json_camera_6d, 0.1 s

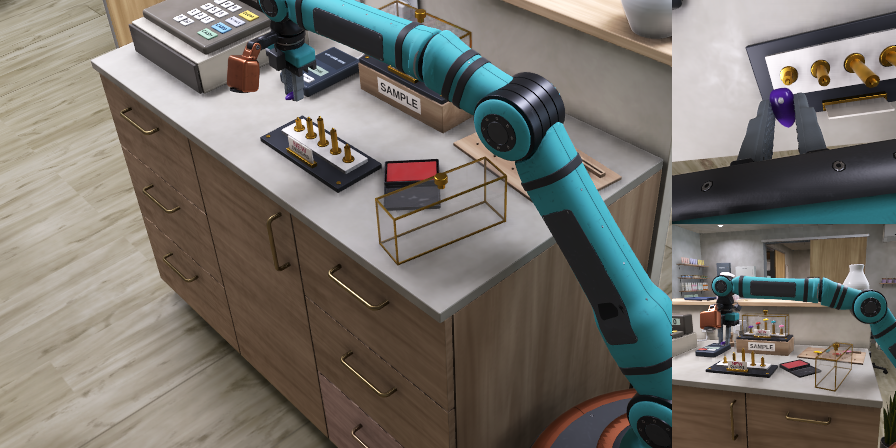R -88 -278 1936, 5 73 68, 64 50 -58, 20. Base. Camera 1971, -10 -77 -63
{"arm": {"position": [-0.088, -0.278, 1.936], "rotation": [0.767, -0.464, 0.442, 0.639, 0.502, -0.582], "gripper": 0.020}, "base": [0.000, 0.000, 0.000]}

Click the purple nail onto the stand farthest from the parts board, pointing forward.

{"arm": {"position": [-0.085, -0.254, 1.958], "rotation": [0.767, -0.464, 0.442, 0.639, 0.502, -0.582], "gripper": 0.000}, "base": [0.000, 0.000, 0.000]}
